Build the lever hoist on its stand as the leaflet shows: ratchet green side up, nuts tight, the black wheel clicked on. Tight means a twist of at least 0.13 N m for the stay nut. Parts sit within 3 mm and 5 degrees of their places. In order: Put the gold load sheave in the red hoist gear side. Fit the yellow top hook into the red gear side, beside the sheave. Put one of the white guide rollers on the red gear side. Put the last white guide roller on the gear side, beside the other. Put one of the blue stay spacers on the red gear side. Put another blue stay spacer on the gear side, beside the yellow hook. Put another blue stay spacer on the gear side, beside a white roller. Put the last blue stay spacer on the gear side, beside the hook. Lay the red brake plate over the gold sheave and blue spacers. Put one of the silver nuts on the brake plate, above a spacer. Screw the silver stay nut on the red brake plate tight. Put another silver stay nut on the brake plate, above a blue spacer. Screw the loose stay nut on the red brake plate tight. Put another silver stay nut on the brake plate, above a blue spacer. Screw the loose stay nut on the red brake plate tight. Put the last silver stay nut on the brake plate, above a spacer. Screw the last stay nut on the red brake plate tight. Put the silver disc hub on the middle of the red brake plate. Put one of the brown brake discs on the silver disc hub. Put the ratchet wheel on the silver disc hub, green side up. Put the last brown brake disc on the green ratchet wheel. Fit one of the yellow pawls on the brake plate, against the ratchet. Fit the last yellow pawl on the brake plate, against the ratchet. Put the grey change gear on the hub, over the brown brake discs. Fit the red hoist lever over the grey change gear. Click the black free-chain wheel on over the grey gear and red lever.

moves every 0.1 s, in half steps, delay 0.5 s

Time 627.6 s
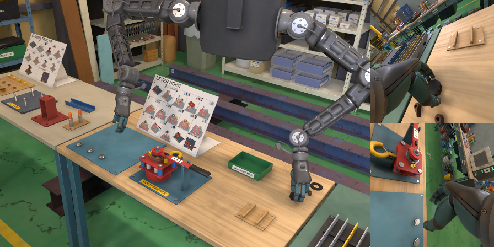C528 R428696609462591517514524404057t515511624i523583626m506583626r490540566e421588691 L611737545500600500499500600053t515487624i524419625m506419626r490460566e675624580

Lt500497500i500504500m500506499
Lt500501500i500504500m500500499
Lt500501500i500504500
Lt500499500i499500500m500501500
Lt501487498i499503499m500507499r500500499
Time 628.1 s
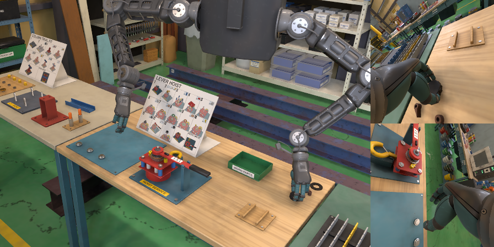C528 R428696609462591517514524404057t515511624i523583626m506583626r490540566e421588691 L611737545500600500499500600040t515481624i524426625m506426626r490460566e675624580

Lt502477495i499508498m500511497r500500497
Lt502474493i499511497m499512496
Lt502474493i499512497m499514496r500500497
Li498513497r500500497
Lm500514495
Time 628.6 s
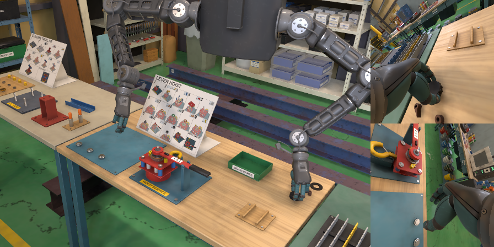C528 R428696609462591517514524404057t515511624i523583626m507583626r490540566e421588691 L611736545500600500499500600039t515482624i524429625m506427625r490460566e675624580

Lt501473493m500514495r500500497
hold
Lt502472492i499513497m500514495r500499497
Lt502471492m500515495
hold
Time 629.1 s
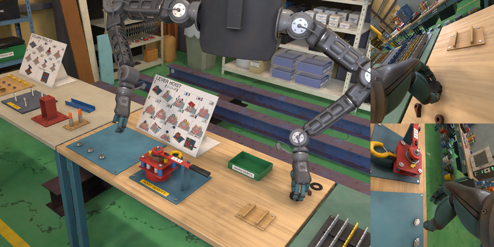C528 R428696609462591517514524404057t515511624i523583626m506583626r490540566e421588691 L611736545500600500499500600035t515479624i524430625m506428625r490460561e675624580

Lr500499499
hold
hold
hold
R498500500498500500500 L500498500
L498480502500502500500
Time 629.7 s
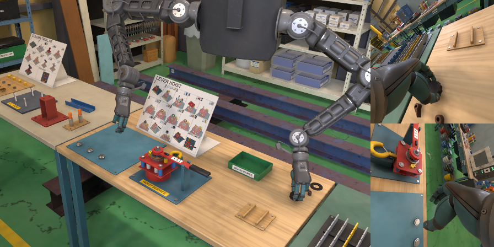C528 R428696609462591517514524404057t515511624i523583626m506583626r490540566e421588691 L611736545500600500499500600035t515479624i524431625m506428625r490458556e675624580

L492460503500504500500
L471442507500508500500
L443436513500514500500
L420438520500520500500
L408446523500524500500
L398452526500526500500e474526480
L396458528500528500500
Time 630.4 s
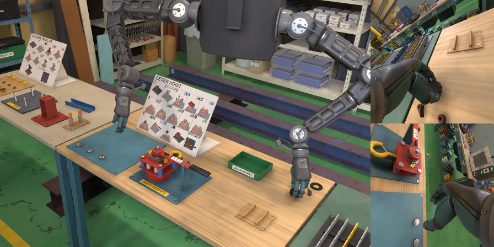C528 R428696609462591516514523404057t515511624i523583626m507583626r490540566e421588691 L610731545500600500501500600035t515479624i524431625m507428625r490458556e676622580

L394460526500530500500
L394464528502532500500
L394466526502534502500
L394468526500536502500e445536473
L394470528500538500500e439536470
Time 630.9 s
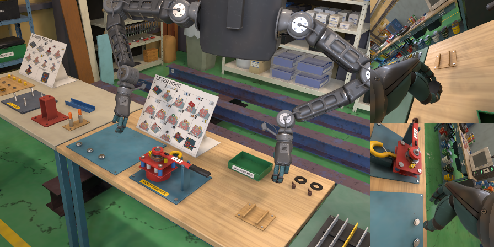C528 R428696609462591516514523404057t515511624i523583626m506583626r490540566e421588691 L589717550501600500519500598035t515479624i524431625m507428625r490458556e674623577

L392470528500538500500e433534468
L392472528500538502500e427532471
L392474528500538502500
L392476528502538500500
L390476529502536500500
